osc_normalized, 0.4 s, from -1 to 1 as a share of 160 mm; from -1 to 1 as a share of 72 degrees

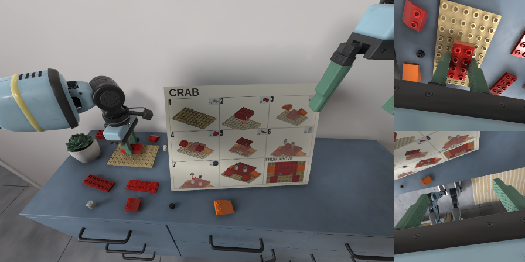R 458 -242 307, 0 0 -100, 0 -100 0, 110. L 569 246 45, 1 0 -100, -100 2 -1, 30. Base. Camera 243 4 436, 73 4 -68, 5 -100 0

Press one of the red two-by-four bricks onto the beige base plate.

[0.000, 0.000, 0.000, 0.000, 0.000, 0.000, -1.00, -0.006, 0.008, -0.077, 0.000, 0.000, -0.008, 0.69, 0.000, 0.000, 0.000]
